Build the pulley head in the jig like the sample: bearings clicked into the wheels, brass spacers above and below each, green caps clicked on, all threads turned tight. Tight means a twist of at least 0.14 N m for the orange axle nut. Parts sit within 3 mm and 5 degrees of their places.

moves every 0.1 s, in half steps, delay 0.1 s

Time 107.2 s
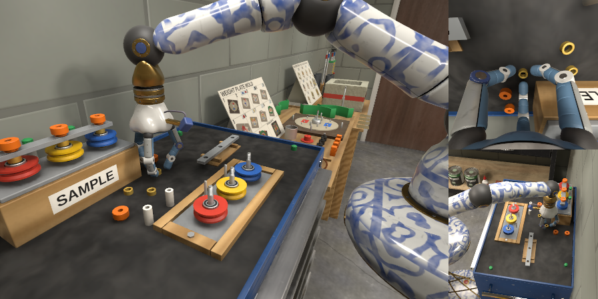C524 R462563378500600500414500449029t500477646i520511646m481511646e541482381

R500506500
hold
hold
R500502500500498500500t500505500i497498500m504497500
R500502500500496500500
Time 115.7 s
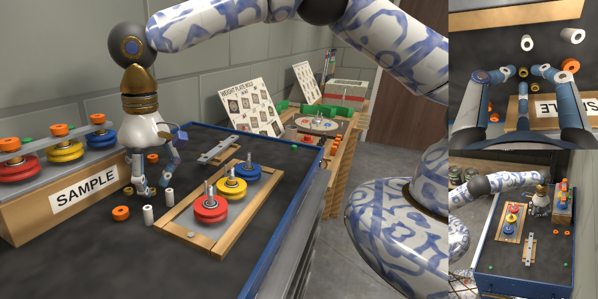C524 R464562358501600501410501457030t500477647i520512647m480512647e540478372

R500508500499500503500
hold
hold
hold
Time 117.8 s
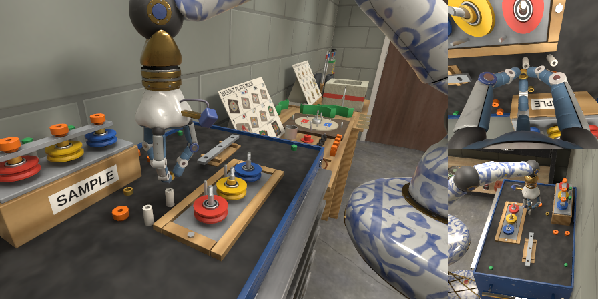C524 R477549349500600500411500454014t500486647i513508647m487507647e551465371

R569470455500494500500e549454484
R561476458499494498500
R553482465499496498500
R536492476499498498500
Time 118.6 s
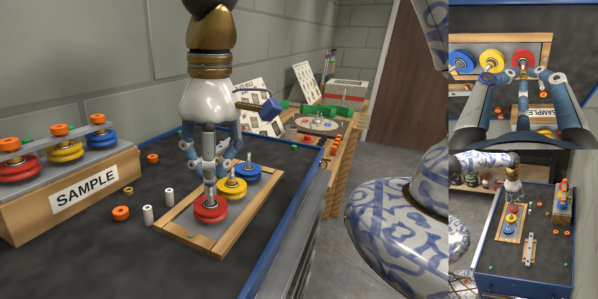C524 R494544337500600500414500450014t500486647i513508647m487507647e565453366

hold
hold
R499504503
R499510503
R499514503
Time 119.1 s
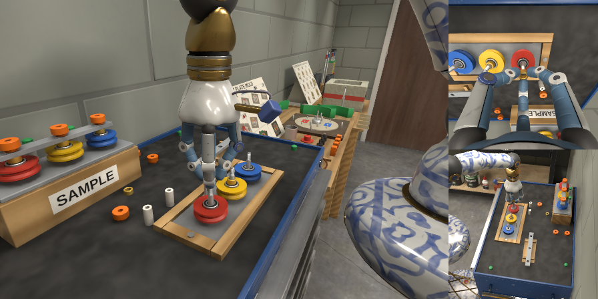C524 R494544337500600500414500450014t500486647i513508647m487507647e565453366

R500516500
R502518499
R502520499
R500520500
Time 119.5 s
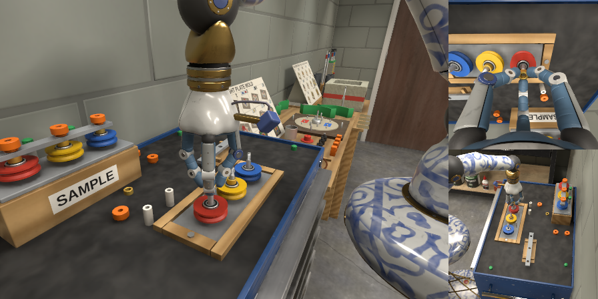C524 R494548337500600500414500450014t500486647i513508647m487507647e563454367

R500520500
R500520500
R500518500
R501512502
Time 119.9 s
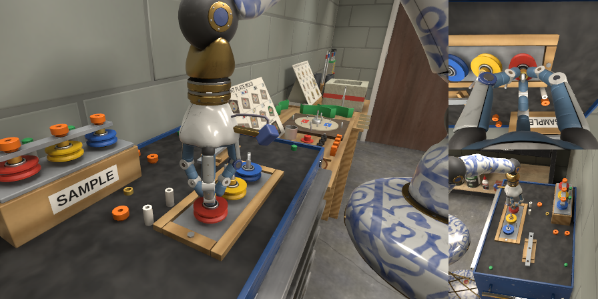C524 R494552337500600500414500450014t500486647i513508647m487507647e562455367

R501506502
R500502500
hold
hold
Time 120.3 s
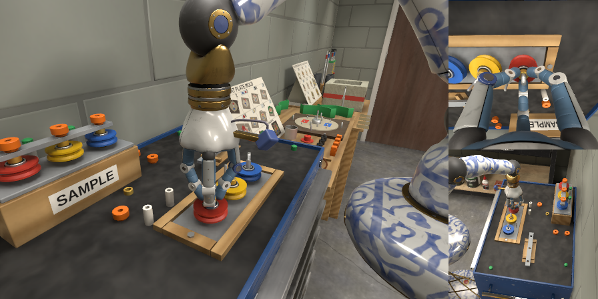C524 R494554338500600500414500450014t500486647i513508647m487507647e561456367

hold
R500500500500498500500t500502500i498498499m502498499
R500500500500494500500t500501500i499500500m501500500
Rt500499500i501501500m499501500
Rt500498499i502501500m498501500
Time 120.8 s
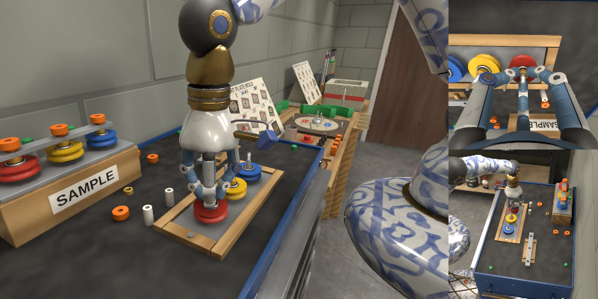C524 R494554337500600500415500447015t500485647i514508647m487508647e561456367

Rt500497499
R500496500t500497500i503501500m497501500
R500484500500504500500t500496500i504502499m496502499
R499470503
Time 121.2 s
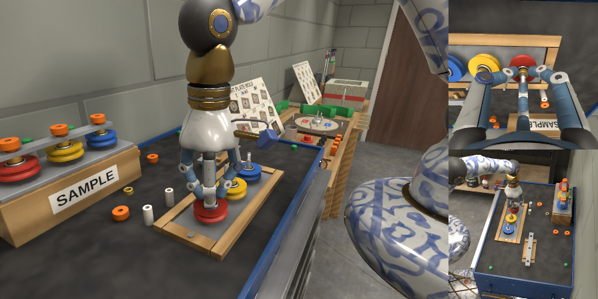C524 R494553337500600500415500448020t500482647i516509647m484509647e561456367

R489452506500496500500i502501500
R474444512500484500500m499501500
R448468526500460500500
R422504538500440500500
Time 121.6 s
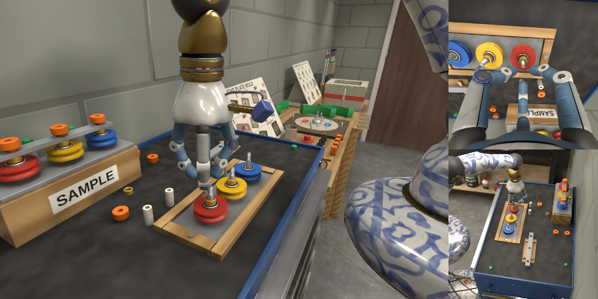C524 R490544339500600500419500442026t500479647i519510647m482510646e563455367

R408526545500432500500
R406530546501430502500e428580529
R407530543501430502500e429586520
R409530543501432502500e432586506
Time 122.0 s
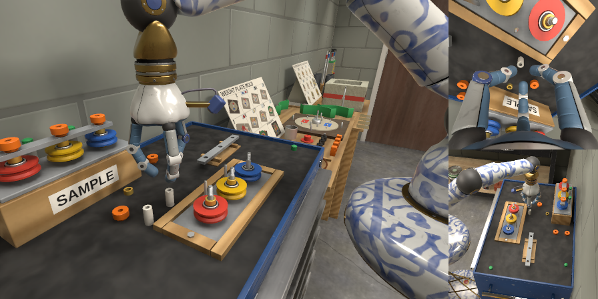C524 R472548348501600500456500410026t500479647i519510647m482510646e549468373

R422528536503442501500e447576494
R440522529503454503500
R460514519501468504500
R474508512501480502500
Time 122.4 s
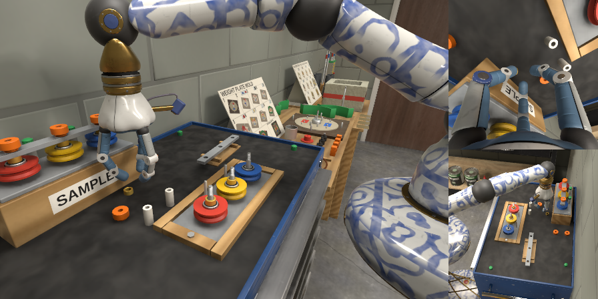C524 R457553355501600500493500400026t500479647i519510647m482510646e537484373

R485504506501488502500
R491502504
hold
hold
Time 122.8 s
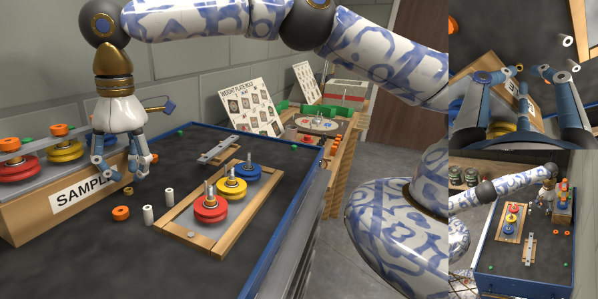C524 R454554357500600500500500400026t500479647i519510647m482510646e534488371

hold
R500508500500498500500t500498500i501501500m498501500
R498516501
R498522501t500498500
R500522500
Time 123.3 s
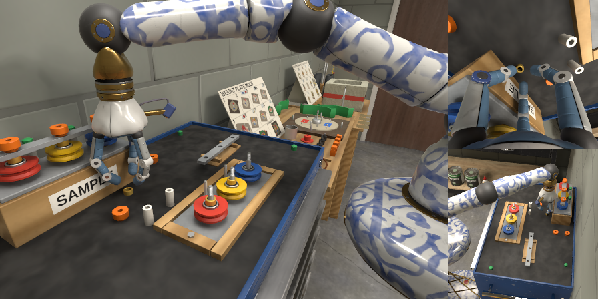C524 R454556357500600500501500400029t500478647i519511647m480511646e534489372

R500524500
R500522500
R500522500
R500518500
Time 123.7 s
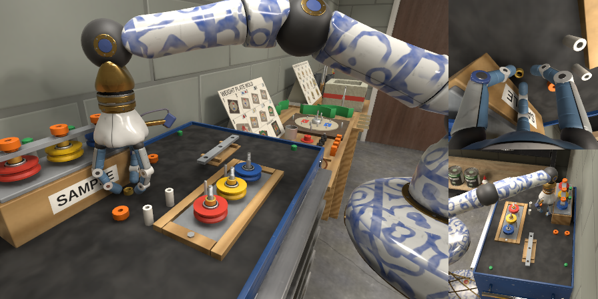C524 R454561357500600500501500400030t500477647i520511647m480512646e533491372

R500512500
R500508500
hold
hold
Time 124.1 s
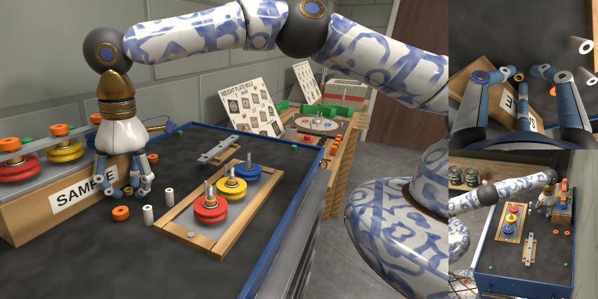C524 R454564357500600500501500400030t500477647i519511647m480512646e533491372

hold
R500500500500498500500t500505500i496497500m504498500
R500500500500496500500
R500500500500496500500t500505500i495497500m504498500
Rt500505500i495497500m504498500
Rt500505500i495498500m504497500
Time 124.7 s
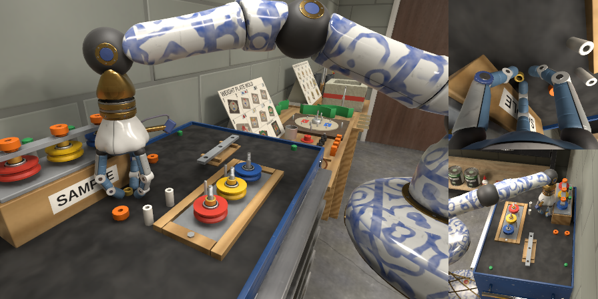C524 R454564356500600500503500400021t500482647i516509647m483510646e533492372

Rt500499500i495497500m499500500
Ri495497500
Rt500499499i495497499m499500499
Ri495497500
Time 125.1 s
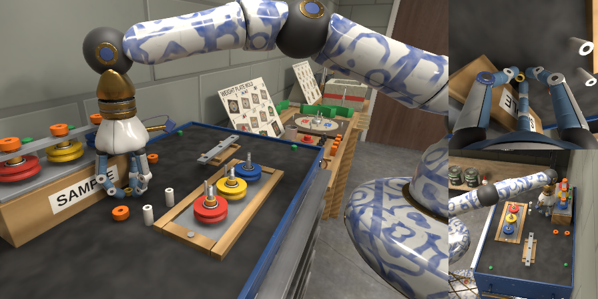C524 R454564356500600500503500400017t500482647i510506647m484510647e533492372

Ri495497500
Ri496498500
Rt500504499i497498497m504497498
R503492501500504500500i497499497m505497498
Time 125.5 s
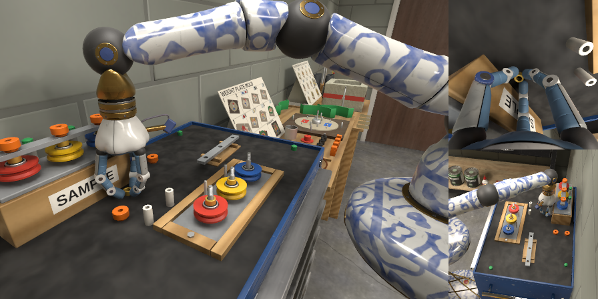C524 R454564356500600500503500400013t500482646i505503647m483510646e533492372

R510482503500510500500
R530474506500518500500
R550470509500528500500
R574464515500538500500i499499500
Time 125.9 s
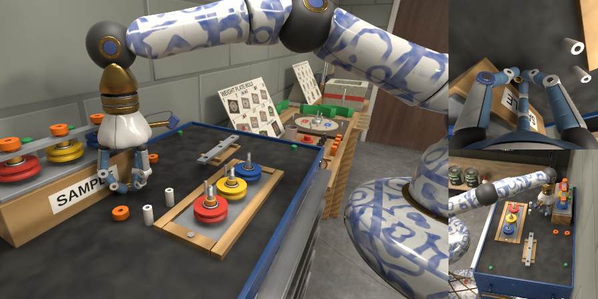C524 R456561357500600501496501400009t500484646i504502645m485510646e535488374

R594464518500548500500
R606464520499552498500e589412531
R608464521499554498500
R606464520499554498500
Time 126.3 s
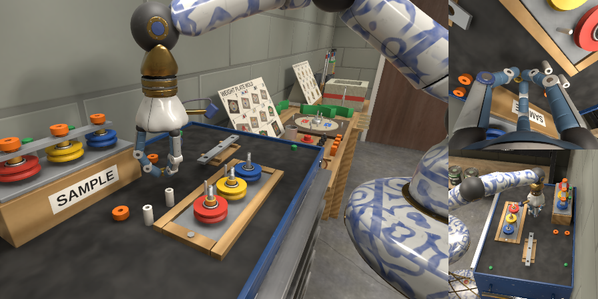C524 R474554361499600501465501406010t500484646i504502645m485510646e551470381

R606464520497554499500
R606466520497554499500
R604468521499554496500
R587474516499546496500
